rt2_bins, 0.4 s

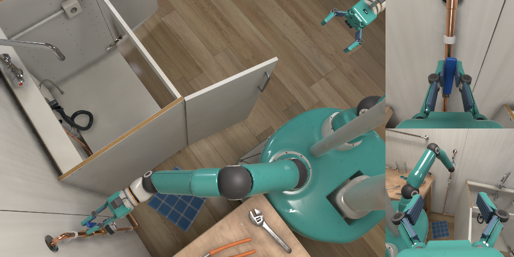R 314 -94 1309, -8 99 -7, 97 9 21, 96. L 303 828 1135, 1 100 0, 100 -1 3, 18. Camera 130 564 2138, 23 -17 -96, -58 -81 0

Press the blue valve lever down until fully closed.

0 127 128 128 128 128 128 0 143 128 127 128 178 127 255
